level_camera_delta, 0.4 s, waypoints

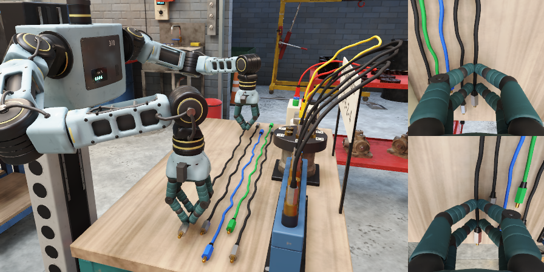R -29 373 581, 0 100 0, 97 0 -25, 0, tips 19 -5 132, 19 8 133, -19 12 133, -19 -6 132. L 155 375 1158, 1 100 0, -96 1 29, 0, tips 18 4 131, 19 -9 132, -19 -11 133, -19 6 132. Base. Camera 417, 0 34 94, 100 0 0

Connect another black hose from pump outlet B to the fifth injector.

R500498500500500500500t500536472i500452452m500450454r500547453 L500498500500500501500t500466473i500548453m500550454r500452453 B500500500
